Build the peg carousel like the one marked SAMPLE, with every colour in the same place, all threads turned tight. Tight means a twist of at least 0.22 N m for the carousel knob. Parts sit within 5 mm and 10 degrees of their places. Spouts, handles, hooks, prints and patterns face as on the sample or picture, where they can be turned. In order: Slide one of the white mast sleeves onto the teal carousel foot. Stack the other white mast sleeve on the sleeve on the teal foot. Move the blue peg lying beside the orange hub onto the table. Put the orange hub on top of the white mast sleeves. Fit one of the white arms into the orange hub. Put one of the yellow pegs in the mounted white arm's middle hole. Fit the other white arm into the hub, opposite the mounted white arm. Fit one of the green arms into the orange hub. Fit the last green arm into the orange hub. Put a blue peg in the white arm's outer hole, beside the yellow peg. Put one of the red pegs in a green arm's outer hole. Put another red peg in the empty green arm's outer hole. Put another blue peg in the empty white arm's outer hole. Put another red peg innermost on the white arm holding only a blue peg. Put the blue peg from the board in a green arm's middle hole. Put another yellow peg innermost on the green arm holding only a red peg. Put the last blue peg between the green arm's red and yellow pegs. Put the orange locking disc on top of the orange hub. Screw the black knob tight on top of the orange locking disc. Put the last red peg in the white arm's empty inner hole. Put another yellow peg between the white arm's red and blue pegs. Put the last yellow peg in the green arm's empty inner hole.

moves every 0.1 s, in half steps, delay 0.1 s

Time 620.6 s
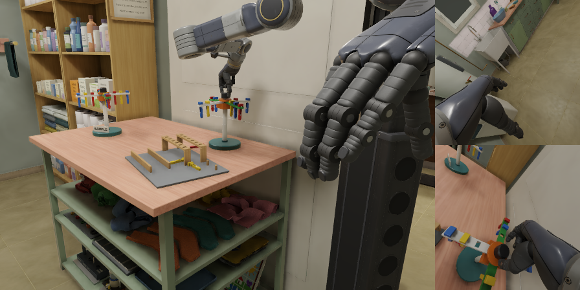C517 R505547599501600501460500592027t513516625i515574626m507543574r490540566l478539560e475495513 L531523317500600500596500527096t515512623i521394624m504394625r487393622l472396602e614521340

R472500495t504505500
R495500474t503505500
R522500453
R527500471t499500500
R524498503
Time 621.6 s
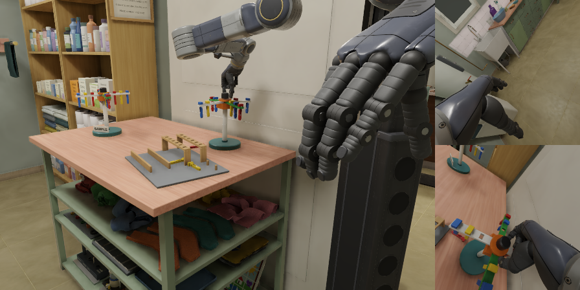C517 R511547595501600501460500592025t515520624i515576626m507543574r490541566l478539560e476496514 L531523318500600500596500527096t515512623i521394624m504394625r487393622l472396602e614521340

R486498546i500495499
R479500527i500499500
R480500497i500501500e490494486
R477500483i500502500e483494475
R471500483t503501500
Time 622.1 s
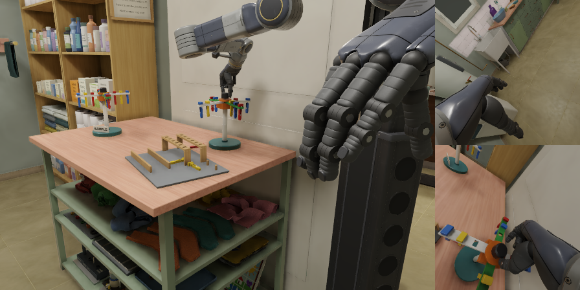C517 R507547600501600501460500592025t512518624i515573625m507543574r490541566l478539560e477495516 L531523318500600500596500527096t515512623i521394624m504394625r487393622l472396602e614521340

R468500491
R472500495t504504500
R495500474
R521500455
R527500473t499500500e498500494
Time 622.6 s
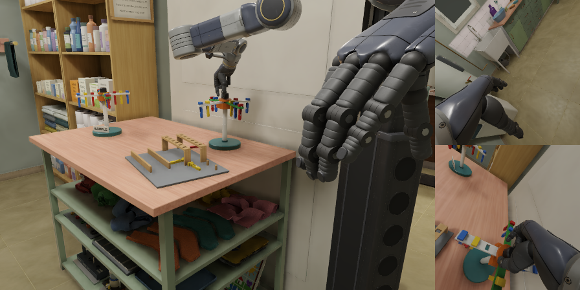C517 R503547593501600501460500592023t516520624i515574625m507543574r490541566l478539560e473496508 L531523317500600500596500527096t515512623i521394624m504394625r487393622l472396602e614521340

R524498503
R527498517
R533500515i500498500
R536500507
R532500503i500496500
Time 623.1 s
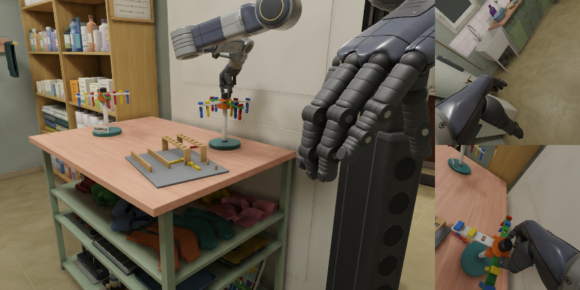C517 R509547595501600501460500592025t515520624i515577626m507543574r490541566l478539560e475496513 L531523318500600500596500527096t515512623i521394624m504394625r487393622l472396602e614521340

R509498526i500495500
R486498546i500495500e511490526
R479500527i500499500
R480500497i500501500
R477500483
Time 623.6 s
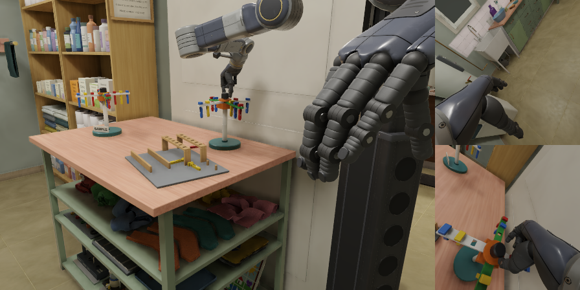C517 R508547600501600501460500592025t513518624i515573626m507543574r490541566l478539560e477495516 L531523318500600500596500527096t515512623i521394624m504394625r487393622l472396602e614521340

R471500483t503501500
R468500491
R472500495t504504500
R495500474e489498476
R522500453e489500474
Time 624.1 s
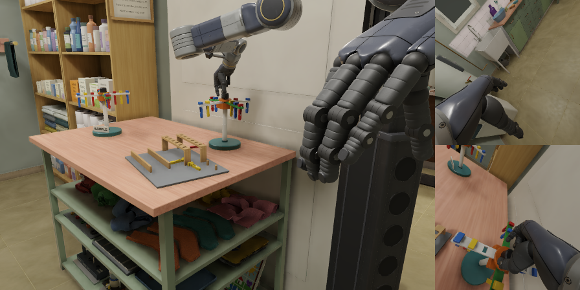C517 R502547596501600501460500592024t516520625i515574626m507543574r490541566l478539560e473496509 L531523317500600500596500527096t515512623i521394624m504394625r487393622l472396602e614521340

R527500473t499500500
R524500503
R527500517
R533500515
R536500507i499497499
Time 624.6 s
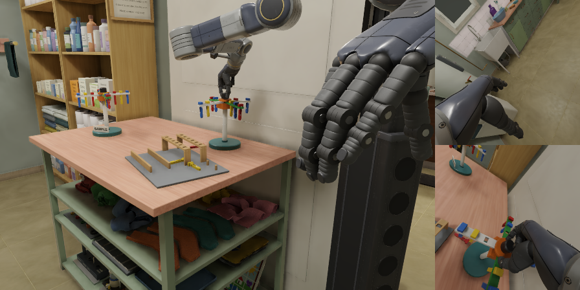C517 R508547595501600501460499592025t515520625i515577626m507543574r490541566l478539560e475496512 L531523317500600500596500527096t515512623i521394624m504394625r487393622l472396602e614521340

R532498505
R509498526i500495499e511494524
R486498546e511490526
R479498527i500499500e502496506
R480500497i500501501e491500484
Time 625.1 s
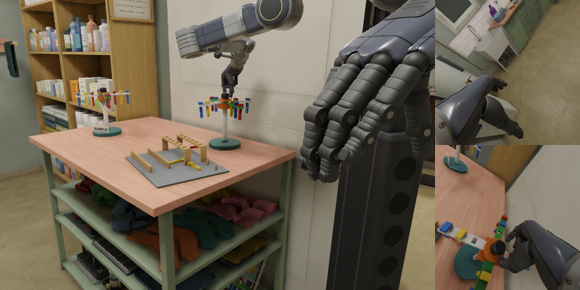C517 R509547601501600500460500592024t514519625i515573625m507543574r490541566l478539560e477496517 L531523317500600500596500527096t515512623i521394624m504394625r487393622l472396602e614521340

R477500483e485500474
R471500483e485498474
R468500491t503503500
R472500499t503504500
R492500490t503504500
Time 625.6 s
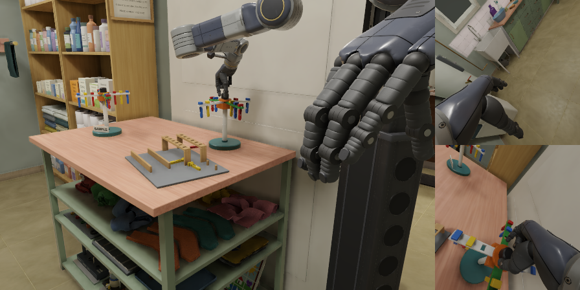C517 R502547598501600501460500592027t514517625i515574626m507543574r490541566l478539560e474495512 L531524317500600500596500527096t515512623i521394624m504394625r487393622l472396602e614521340

R513500482t502504499
R528500489t500501500
R532500503t499499500
R522498507
hold
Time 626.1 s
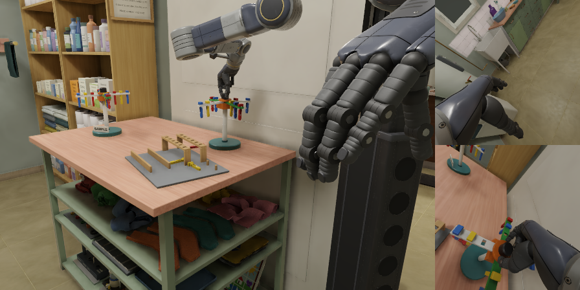C517 R506547597501600501460500592024t516520624i515574626m507543574r490541566l478539560e475496512 L531523317500600500596500527096t515512623i521394624m504394625r487393622l472396602e614521340

hold
hold
R488498492
R479496485e487494476
R489498474e487494474
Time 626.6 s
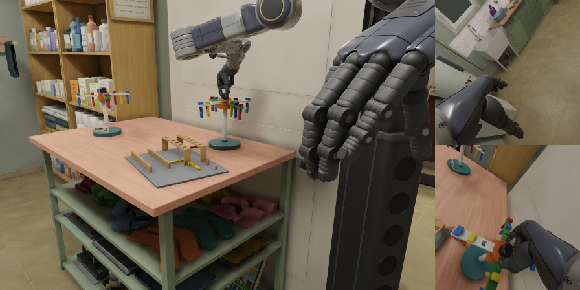C517 R504547595501600501460500592024t515520624i515574626m507543574r490541566l478539560e474496510 L531523317500600500596500527096t515512623i521394624m504394625r487393622l472396602e614521340

R503498470
R514500488
R518500511
R527500519i500499499
R535500517
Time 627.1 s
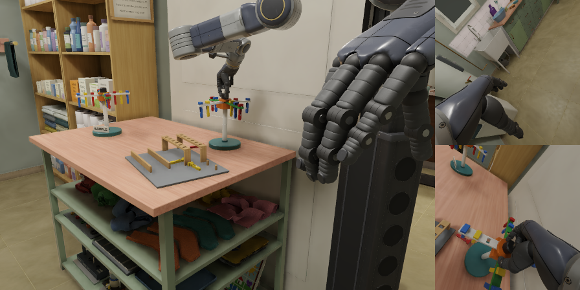C517 R506547594501600501460499592025t515520624i515576626m507543574r490541566l478539560e474496510 L531524317500600500596500527096t515512623i521394624m504394625r487393622l472396602e614521340

R536500507
R532498503i500496500
R509498526i500495500e509494522
R486498546i500495500e511490526
R477498527i500499500e502496506
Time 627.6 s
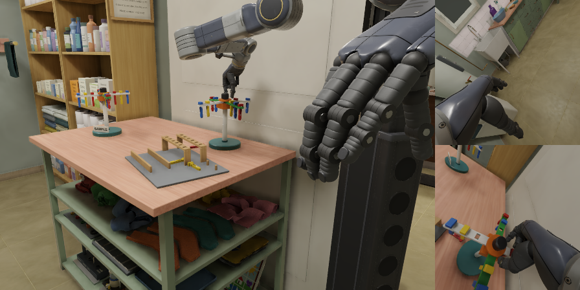C517 R510547600501600501460500592023t515520624i515573625m507543574r490541566l478539560e477496517 L531524317500600500596500527096t515512623i521394624m504394625r487393622l472396602e614521340

R480500497i500501500e489496484
R477500483
R471500483i500501500
R468500491t503503500
R474500495t503504500
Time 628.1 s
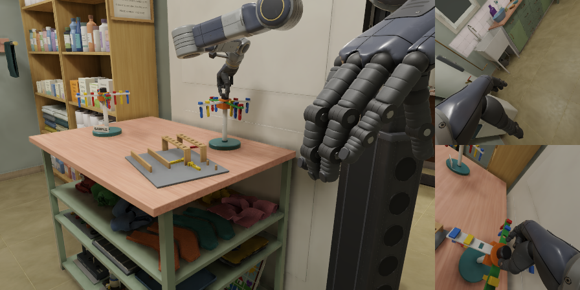C517 R503547598501600501460500592027t514517625i515574625m507543574r490541566l478539560e474495512 L531524317500600500596500527096t515512623i521394624m504394625r487393622l472396602e614521340

R497500474t503505500
R522500453t501503500
R527500473t499500500
R524498503e507496518
R527498517t499499500e509490528
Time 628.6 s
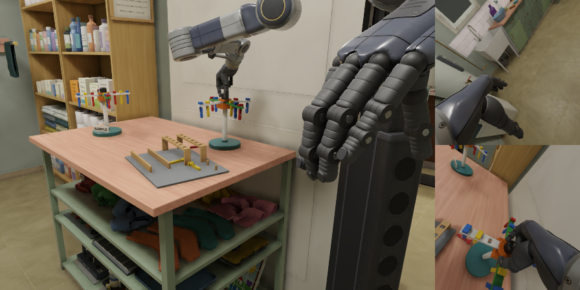C517 R505547593501600501460499592024t515520625i516576626m507543574r490541566l478539560e473497509 L531524317500600500596500527096t515512623i521394624m504394625r487393622l472396602e614521340

R533500517
R536500507i499496500
R532498503
R509498526i500495500
R486498546i501495499
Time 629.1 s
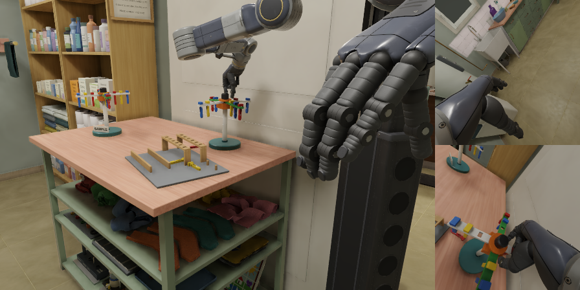C517 R511547597501600501460500592024t515520625i515574626m507543574r490541566l478539560e477496515 L531523317500600500596500527096t515512623i521394624m504394625r487393622l472396602e614521340

R479500527i500499500
R480500495i500501500
R477500483i500502500e485496474
R471500485e485494474
R468500491t503503500e487496478
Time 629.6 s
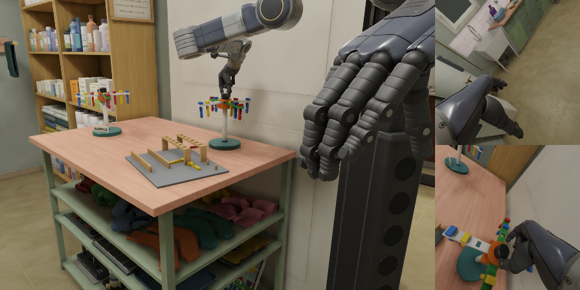C517 R505547598501600501460500592027t513517625i515574625m507543574r490541566l478539560e475496513 L531523317500600500596500527096t515512623i521394624m504394625r487393622l472396602e614521340

R474500495t504504499
R497500474
R521500455
R527500473t499500500
R524498503t499499501
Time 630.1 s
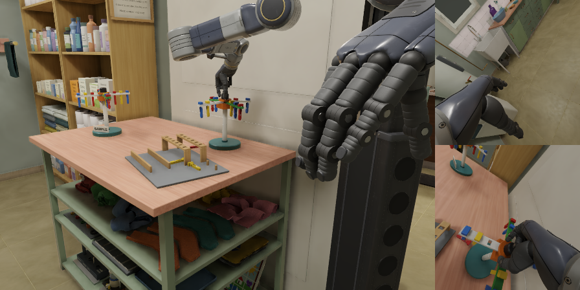C517 R504547592501600501460499592023t516521624i515575625m507543574r490541566l478539560e473497508 L531524317500600500596500527096t515512623i521394624m504394625r487393622l472396602e614521340

R527498517
R531500515t499499500e511494526
R534500507i499497500
R530498503i499495500
R511498526
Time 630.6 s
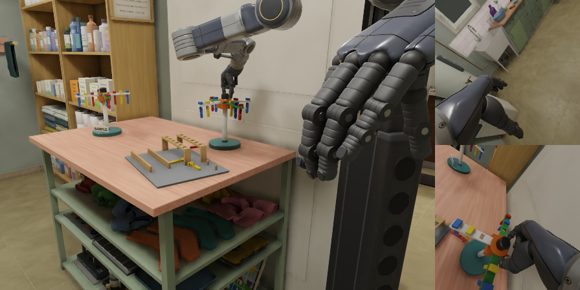C517 R511547595501600501460500592026t515519624i514577626m507543574r490541566l478539560e476497514 L531523318500600500596500527096t515512623i521394624m504394625r487393622l472396602e614521340

R487498546i500495499
R479500529i501499499
R480500497i500501500e489496484
R477500483t501501500e483496475
R471500483e485498474
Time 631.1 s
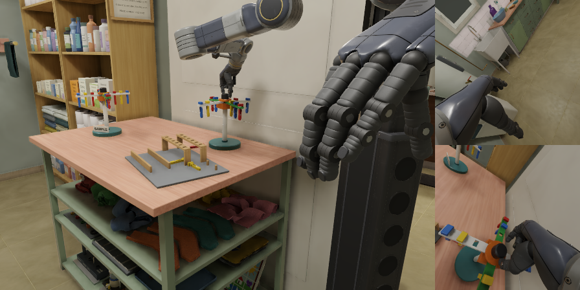C517 R507547600501600501460500592026t512517624i515573625m507543574r490541566l478539560e477496515 L531523318500600500596500527096t515512623i521394624m504394625r487393622l472396602e614521340

R468500491t504503500e487498476
R472500495t505504500
R493500474t504506500
R518500453t502504500
R527500471t499500500
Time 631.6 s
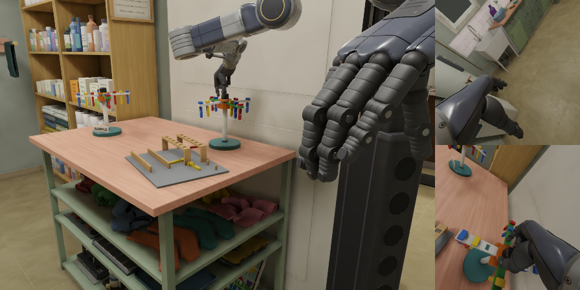C517 R503547593501600501460500592023t516521624i515574625m507543574r490541566l478539560e473497507 L531523317500600500596500527096t515512623i521394624m504394625r487393622l472396602e614521340

R524498503
R527500517
R533500517e511494528
R536500509
R532498503i500496499
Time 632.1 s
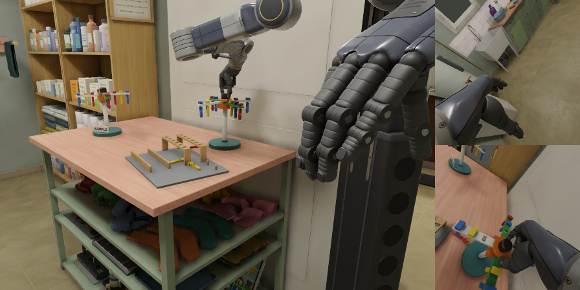C517 R509547595501600501460500592025t515520624i515577626m507543574r490541566l478539560e475497513 L531523318500600500596500527096t515512623i521394624m504394625r487393622l472396602e614521340

R511498524i501495499
R487498546i501495499
R479498529i500499500
R480500495i500501501e489496484
R475500483e483496473
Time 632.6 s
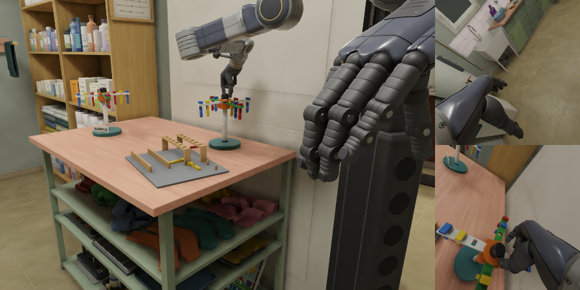C517 R508547600501600500460500592025t513518624i515573625m507543574r490541566l478539560e477496515 L531523318500600500596500527096t515512623i521394624m504394625r487393622l472396602e614521340

R471500485e485498474
R470500491t503503500e489498480
R472500497500500500500t504504500
R490500490t504505500
R513500482
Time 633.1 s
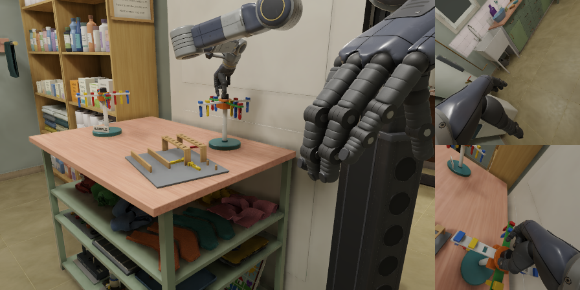C517 R501547598501600501460500592025t515519624i515574626m507543574r490541566l478539560e474496511 L531524317500600500596500527096t515512623i521394624m504394625r487393622l472396602e614521340

R528500489t500501500
R530500503t499499500
R520498507
R508498504
hold
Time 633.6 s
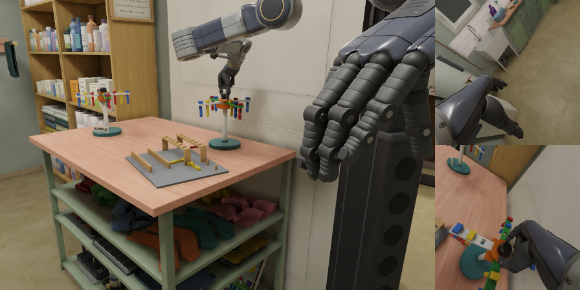C517 R506547597501600501460500592024t515520625i515574626m507543574r490541566l478539560e475497512 L531523317500600500596500527096t515512623i521394624m504394625r487393622l472396602e614521340

hold
R490500492
R480500487
R489500474e487496474
R503498470
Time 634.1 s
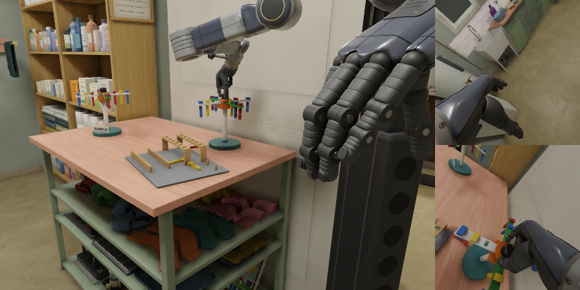C517 R503547594501600501460500592024t515520625i515574626m507543574r490541566l478539560e473497508 L531523317500600500596500527096t515512623i521394624m504394625r487393622l472396602e614521340

R514498488
R520500511
R527500519
R533500515i499499499
R536500507
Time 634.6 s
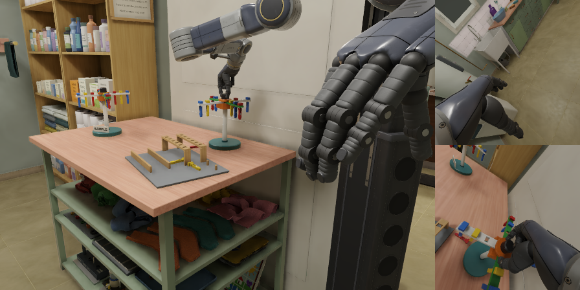C517 R507547595501600501460500592026t515520625i516578626m507543574r490541566l478539560e475497511 L531523317500600500596500527096t515512623i521394624m504394625r487393622l472396602e614521340

R532498505i499495499
R511498526i499494499e511492524
R487498546i500494500e511488526
R479498529i500499500
R482500495i501501501
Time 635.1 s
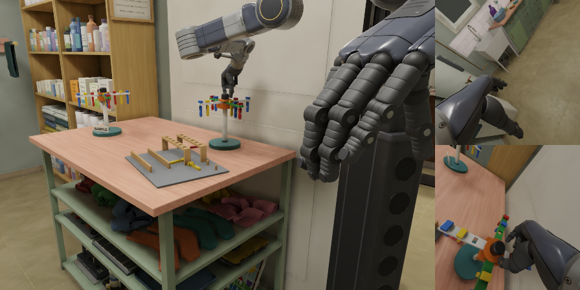C517 R509547601501600500460500592024t515519625i515572625m507543574r490541566l478539560e477496516 L531523317500600500596500527096t515512623i521394624m504394625r487393622l472396602e614521340

R477500481i500501500
R471500483i500501500
R470500493t503503500
R474500497
R497500474t502504499e489498478
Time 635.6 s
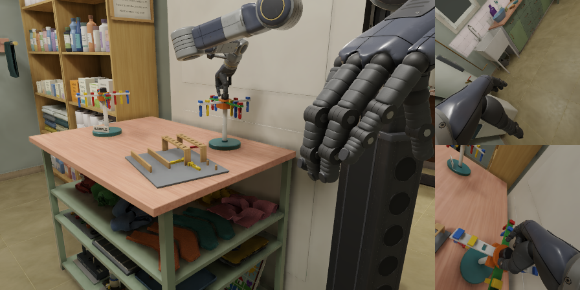C517 R502547598501600501460500592026t515518625i515574625m507543574r490541566l478539560e475497511 L531524317500600500596500527096t515512623i521394624m504394625r487393622l472396602e614521340

R520500453t500502500e487500472
R527498473t499500500
R524498503t499499500
R527500517
R535500517t500499500
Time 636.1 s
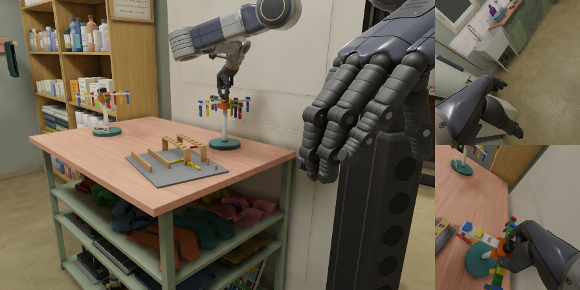C517 R506547594501600501460500591025t515520624i516576626m507543574r490541566l478539560e474497510 L531524317500600500596500527096t515512623i521394624m504394625r487393622l472396602e614521340

R538500509
R534498505i499495500
R511498526i500494500
R486498546i500495499e511490526
R477498527i500499500e500490506
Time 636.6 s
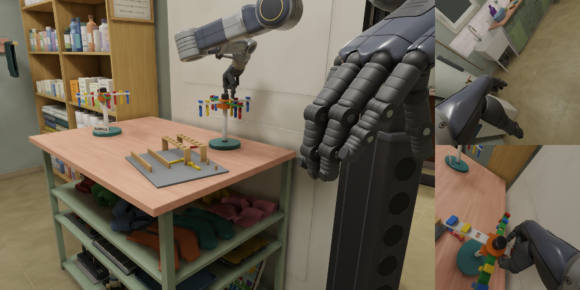C517 R510547600501600501460500592024t515519624i515573625m507543574r490541566l478539560e478497516 L532524317500600500596500527096t515512623i521394624m504394625r487393622l472396602e614521340

R480500495i500501500e491500484
R477500483e487504474
R471500485t502502500i500501500e487498476
R470500493
R472500497t503505500
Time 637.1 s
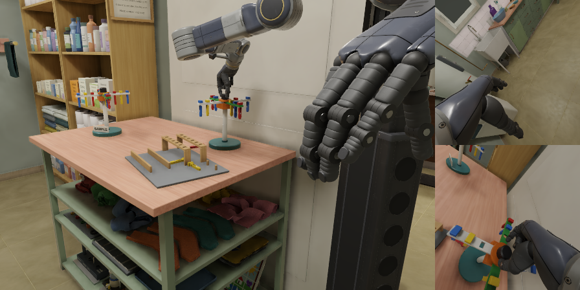C517 R503547598501600501460500592027t514517625i515574625m507543574r490541566l478539560e475496511 L531524317500600500596500527096t515512623i521394624m504394625r487393622l472396602e614521340

R494500490t502504500
R515500481t501504500
R528500489t500501500
R530498503t499499500
R522498507
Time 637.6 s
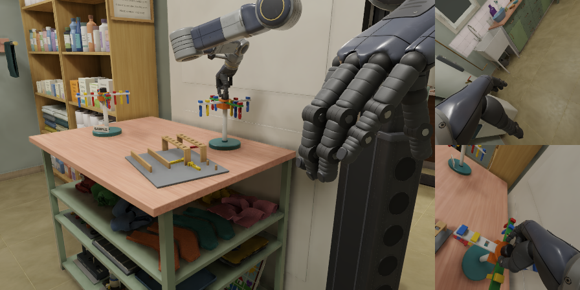C517 R505547596501600501460500592023t516521625i515574625m507543574r490541566l478539560e475497511 L531524317500600500596500527096t515512623i521394624m504394625r487393622l472396602e614521340

hold
hold
hold
R500498498t500505500i500496500
R500496500500502500500i500490500
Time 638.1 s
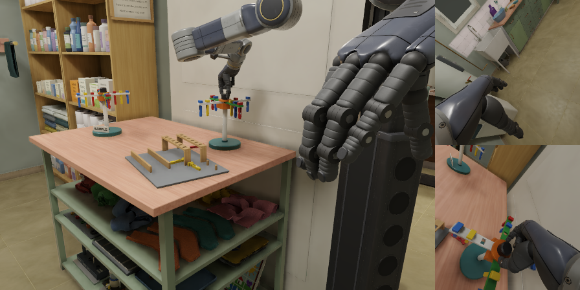C517 R506547597501600501460500592022t515521625i515573625m507543574r490541566l478539560e475498512 L531523317500600500596500527096t515512623i521394624m504394625r487393622l472396602e614521340

R502496500500508500500t500505500i500495500
R502498500500518500500t500502500i500497500e490490486
R502500500500548500500t500509498i501492498r500500499l500500499
R504500500502578500500t501517495i502484495m500500497r500500497l501500497e470472447
R502498498502584500500t502519494i503481494
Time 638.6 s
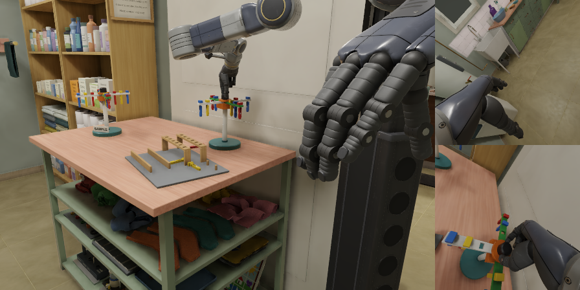C517 R506547597501600500495500600014t514526624i515567625m507543573r490541565l479539558e471494505 L531523317500600500596500527096t515512623i521394624m504394625r487393622l472396602e614521340

R500498498502576502500t504520494i503480493m500500497r500500497l501501497
R502498500502572500500t505521493i503477492m500500497r500500497l501501497
R502496500500572500500t507522493i503476491m500500497
R502496498500574500500m500500497r500500497l500500498
R504496498502570500500m500500497l500500498e508516512
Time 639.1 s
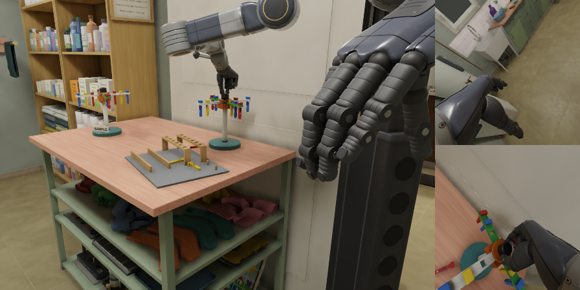C517 R506548597501600501560499580013t511528624i516567625m507543568r490540560l479540554e470495500 L531523318500600500596500527096t515512623i521394624m504394625r487393622l472396602e614521340

R502496498500554500500t509523493m500500497r500501497l500500498
R502496498500542500500
R504496496500540502500t512523493m500501498r500501498l500501499
R504496496500538502500
R504496496500534500500
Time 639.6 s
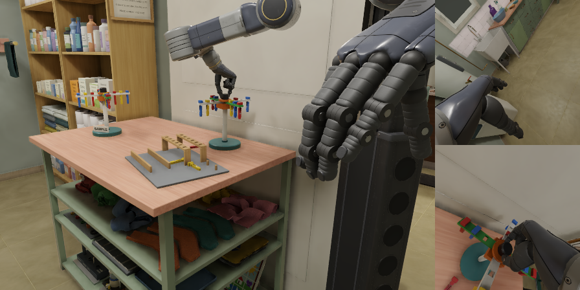C517 R506548597501600501586498551013t509528623i517567625m507544564r490541557l479540552e471497504 L531523318500600500596500527096t515512623i521394624m504394625r487393622l472396602e614521340

R502496496500528500500t514523492i502477492m500501499r500501499l500501499
R502496496500522502500e503490516
R504496496500514502500
Rt516523492r499501499
hold
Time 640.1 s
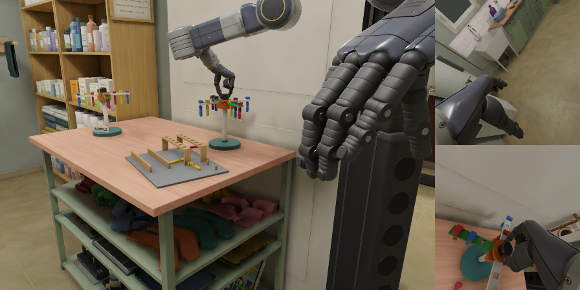C517 R506548597502600501594498535013t509528623i517566625m507545563r490543556l478542551e473496508 L531523318500600500596500527096t515512623i521394624m504394625r487393622l472396602e614521340

R502496496
Rt517524492
Rt510513497i500487497
Rt501501500i500499500
Rt499499500i500501500
Rt499498500i500502500
Rt500497500i500502500
Rt502494500i500504500m500499502r500499502l500499501
Rt504495500i499505499m500499506r500498504l500499504
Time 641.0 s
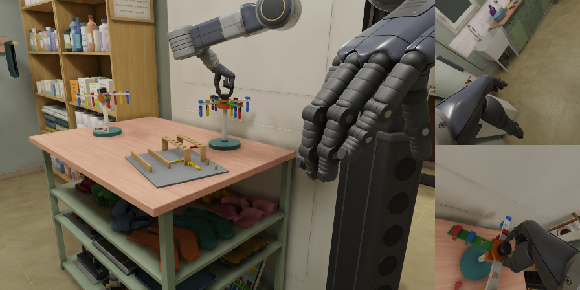C517 R506547597502600501594498534019t509524624i517571626m507545563r489543556l478542551e473496508 L531523317500600500596500527096t515512623i521394624m504394625r487393622l472396602e614521340

Rt504497501r500499503l500499503
Rt503499501i498500500m500500506r500499506l501499505
Rt502500500m500500505l501500503
Rm500500504r500499505l500501503
Rt501500500r500500502l500500502
